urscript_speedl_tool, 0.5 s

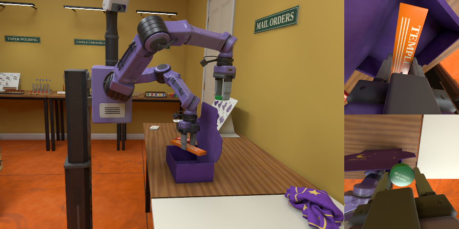R 210 127 1082, 0 100 0, 31 0 -95, 55. L 90 384 1196, -1 100 0, -80 -1 -59, 42. Base. Camera 1306, 1 19 98, 100 -4 0

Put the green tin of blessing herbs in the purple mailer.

speedl(in_tool([0.000, 0.000, 0.000, 0.00, 0.00, 0.00]), a=5) # right
rq_move(118) # right
speedl(in_tool([0.004, -0.004, 0.156, 0.01, 0.01, -0.01]), a=5) # left
rq_move(154) # left
set_base([0.000, 0.000, 0.000])
